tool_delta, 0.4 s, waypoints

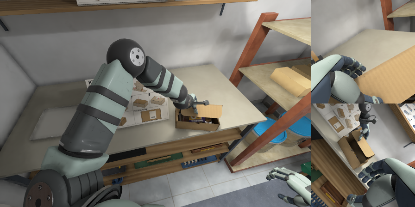R 372 480 94, -7 97 25, -26 -26 93, 37, tips 13 14 104, 18 64 105, 4 64 105, -10 64 102. L 211 527 468, 50 87 -1, -10 5 -99, 59, tips 12 -3 104, 17 -74 105, 4 -74 105, -10 -75 102. Base. Head 33 47. Camera 681, 0 73 68, 100 0 0

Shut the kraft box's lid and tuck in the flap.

R500500500500500500501t500500500i500500500r500500500 L498504505501500500497t500499500i500503500m500502500r499500500 B500500500
